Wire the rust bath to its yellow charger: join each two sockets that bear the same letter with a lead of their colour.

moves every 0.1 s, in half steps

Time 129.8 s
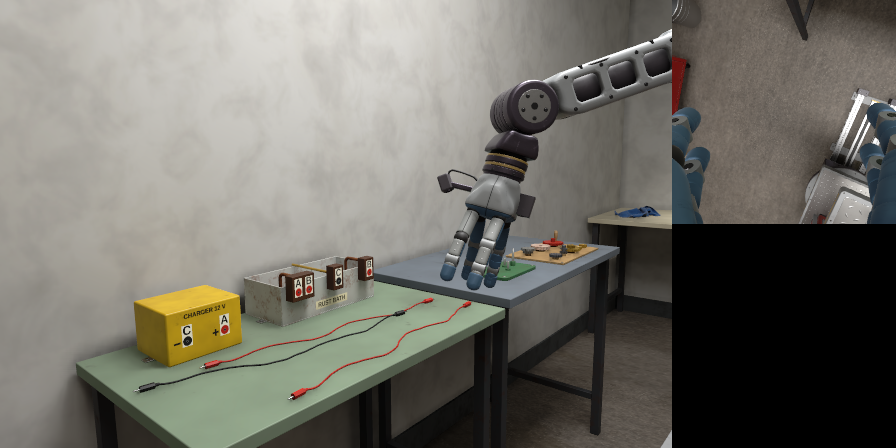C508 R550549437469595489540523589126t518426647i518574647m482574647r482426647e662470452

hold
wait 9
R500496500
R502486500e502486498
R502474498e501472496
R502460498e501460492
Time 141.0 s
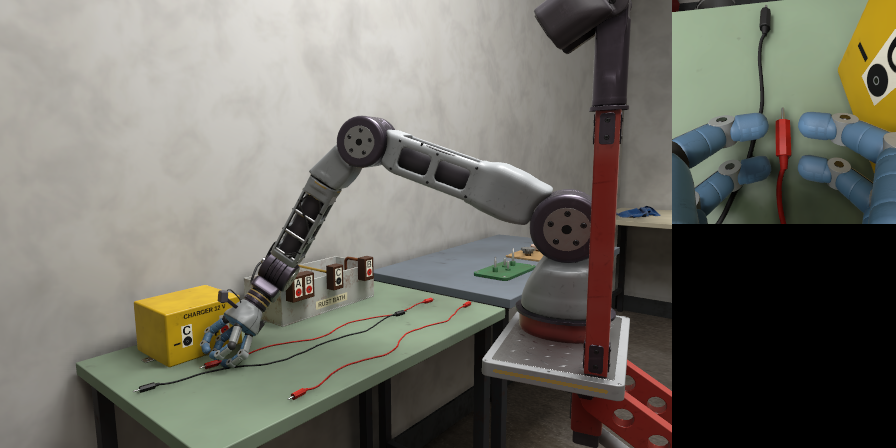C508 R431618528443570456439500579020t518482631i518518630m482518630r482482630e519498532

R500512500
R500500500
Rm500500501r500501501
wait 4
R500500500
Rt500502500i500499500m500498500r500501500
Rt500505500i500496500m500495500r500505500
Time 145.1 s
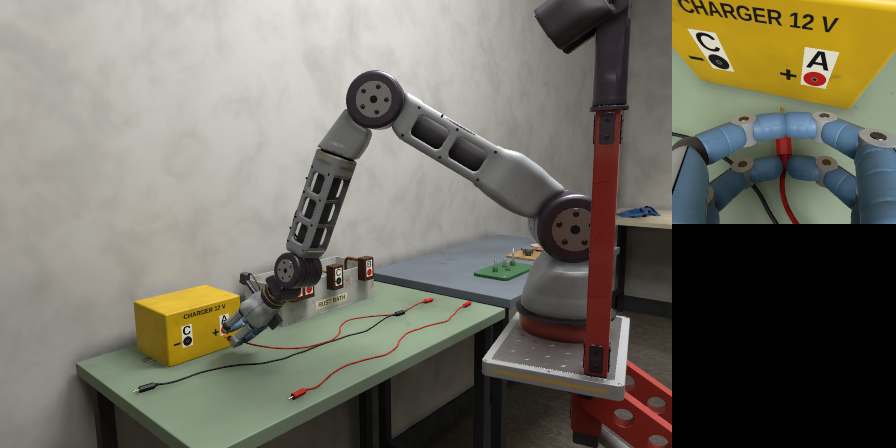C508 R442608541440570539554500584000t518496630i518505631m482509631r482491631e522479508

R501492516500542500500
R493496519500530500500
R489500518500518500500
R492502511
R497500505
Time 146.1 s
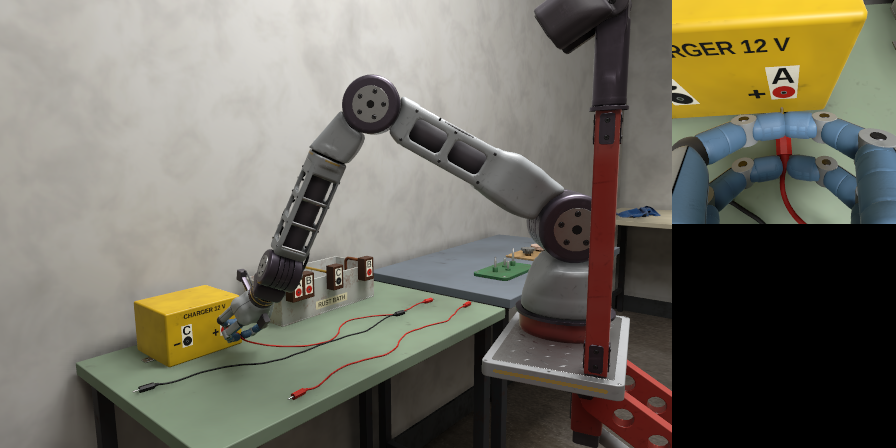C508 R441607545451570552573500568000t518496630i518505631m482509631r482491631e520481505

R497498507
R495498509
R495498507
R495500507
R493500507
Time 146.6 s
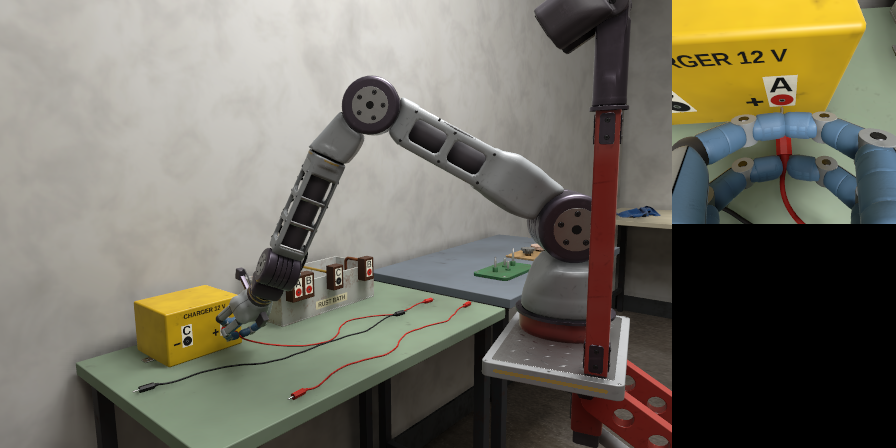C508 R440607547451570552573500568000t518496630i518505631m482509631r482491631e520481506

R493500509
R493498509
R491500509
R491500507
R495500505
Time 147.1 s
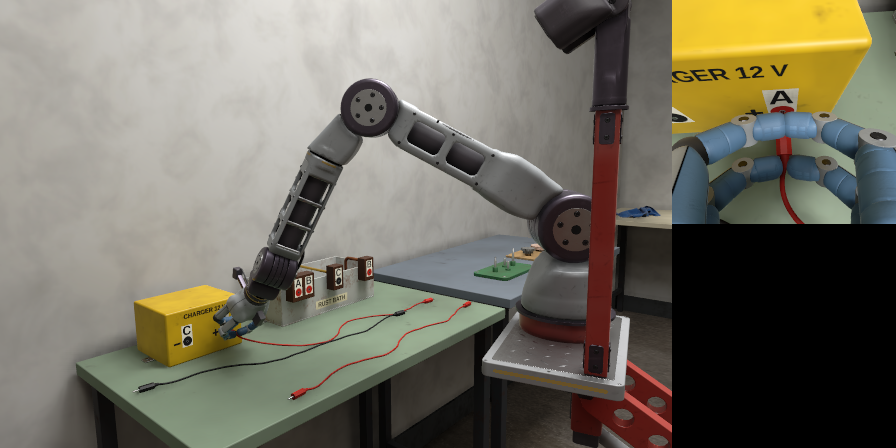C508 R438607549451570552573500568000t518496630i518505631m482509631r482491631e519482507

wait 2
R496500503
R493500507
R491500509
R491500509
R489500510
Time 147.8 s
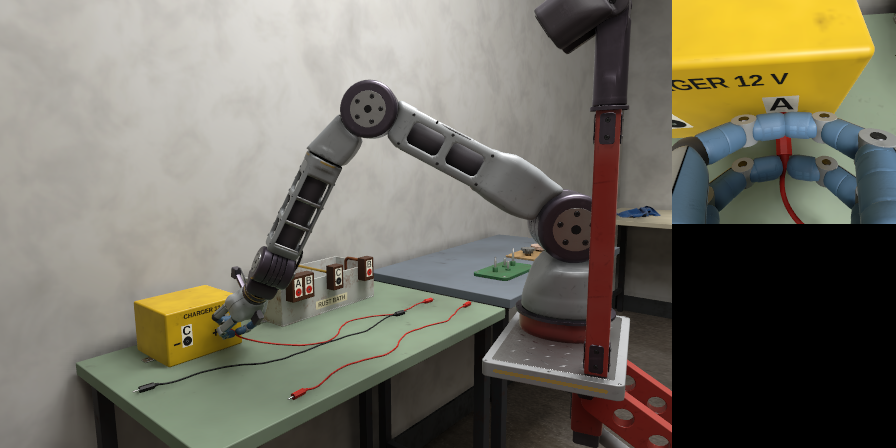C508 R437607550451570552573500568000t518496630i518505631m482509631r482491631e519483508

R488500512
R488498512
R486498514
R482498517
R481496519
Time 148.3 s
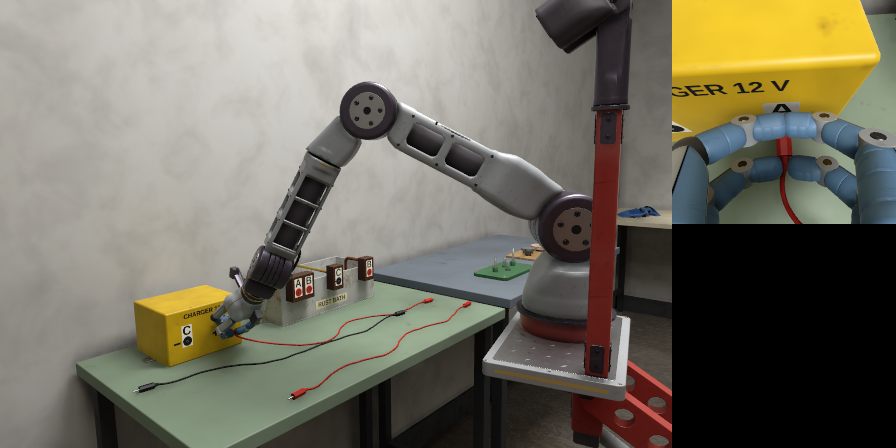C508 R436607551452571552573500569000t518496630i518505631m482510630r482491630e519484508

R500500500r500529477
R502498500r500529478
R500500502500500500500r500529477
Rr500529476
hold
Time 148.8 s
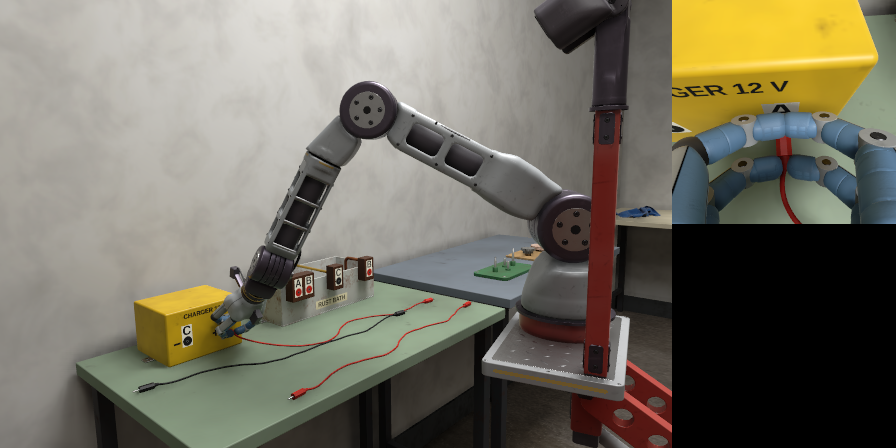C508 R436607551451570552573500569000t518496630i518505631m482509631r482491631e519483508

hold
R504498499502500502500
R505498495
R505500495m500471475
hold
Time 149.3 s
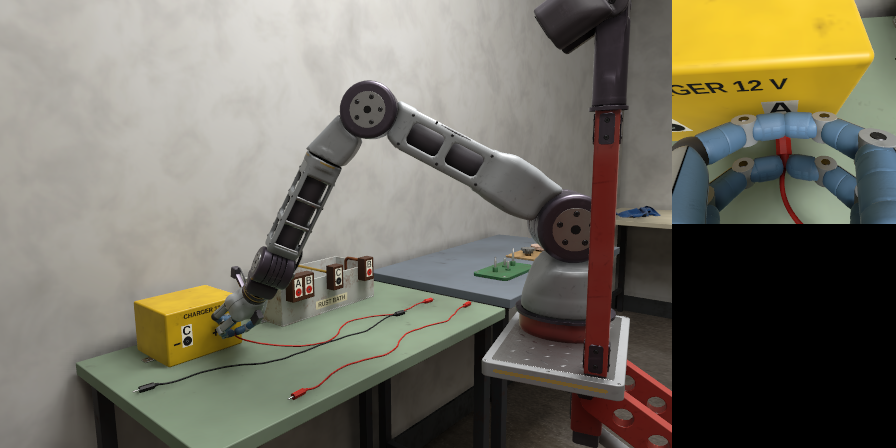C508 R437607551451569553573500569000t518496630i518505631m482509632r482491631e519483508

hold
Rt500519484i500471474
Rt500512489i500478482m500478482r500522483
Rt500500496i500495494m500493493r500507494
Rt500490500i500508499m500505498r500495499
Rt500490501i500510500m500507499r500493500
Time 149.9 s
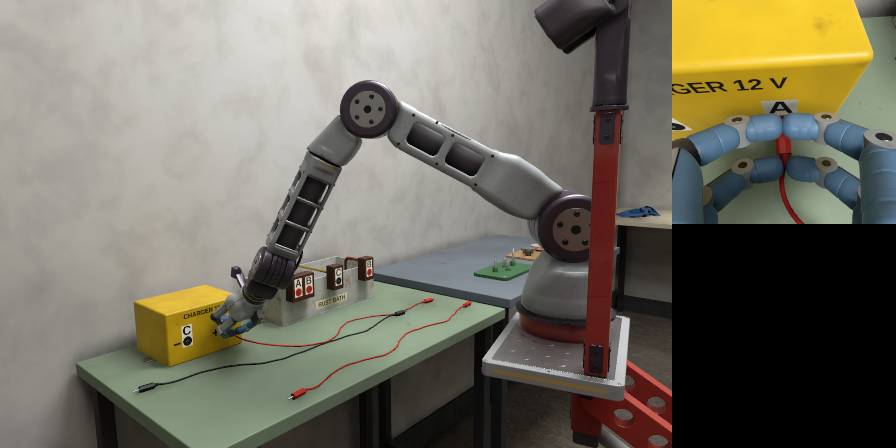C508 R437607551451569553573500569002t518490629i518508629m482510629r482490629e519483508

Rm500508501r500492501
Rm500504501r500496501
Rm500501500
R502498500i500501500
R512486498t500497500i500503500m500502500r500497500
R526474500500504500500i500503500
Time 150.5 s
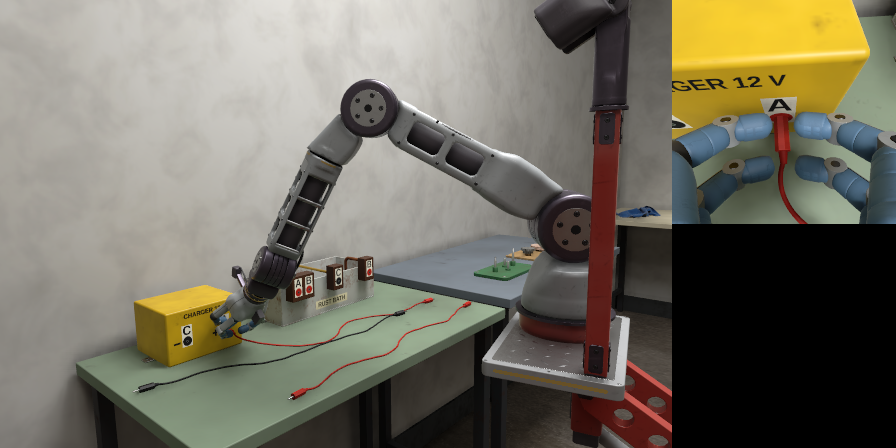C508 R438606550451570553573500569015t518484631i518515630m482516630r482484631e520482508

R551470514500512500500r500498500
R572474533500520500500
R591480552498528500500
R603488563498536500500
R606496570500538498500
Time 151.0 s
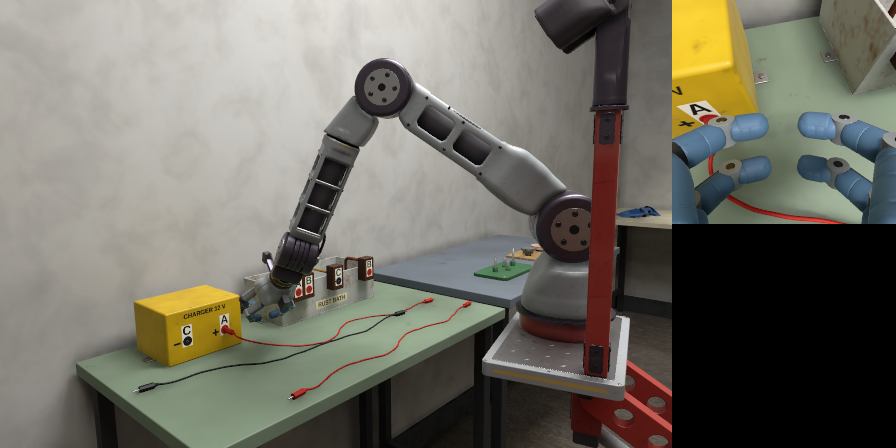C508 R458600560462570561585501553020t518482631i518518631m482518630r482482631e527473511

R605498573500538498500
R605502575500538498500
R605502575500540500500
R605504575500540500500
R605506575500538498500
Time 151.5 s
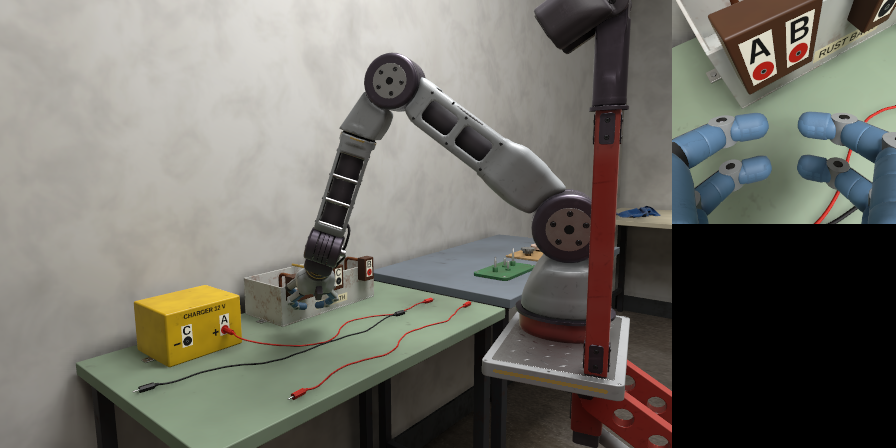C508 R486600579485570570598500521020t518482631i518518631m482518630r482482631e533469521

R605508575500538498500
R605508575500538500500
R605506575500538500500
R605508575500540498500
R605510575500540498500
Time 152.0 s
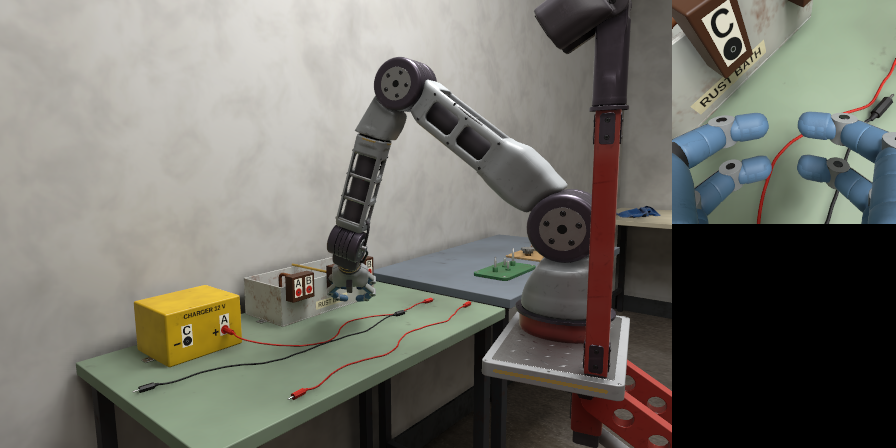C508 R515601599510571570599500487020t518482631i518518631m482518630r482482631e540469535

R605510575500540500500
R605508577500540500500
R605508575500540500500
R605512575500540500500
R605514575500540500500
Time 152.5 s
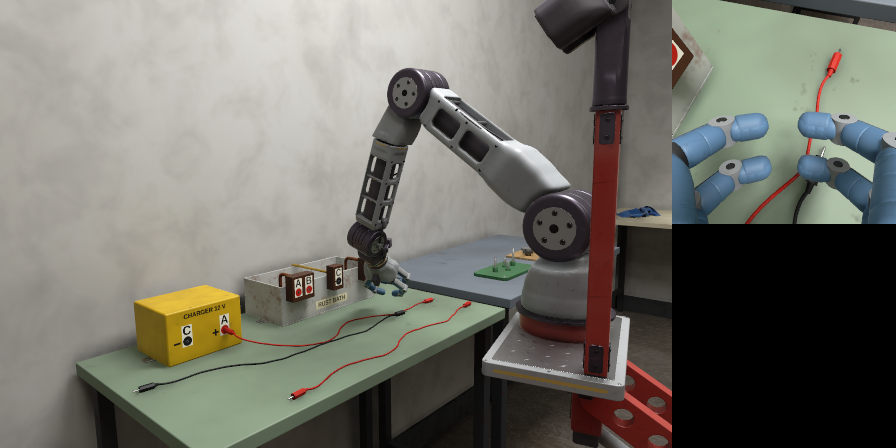C508 R543604618534571562588500452020t518482631i518518631m482518630r482482631e549473551

R605516575500542500500
R604518571500542500500
R591524561500536500500
R570528548500528500500
R543530532500518500500
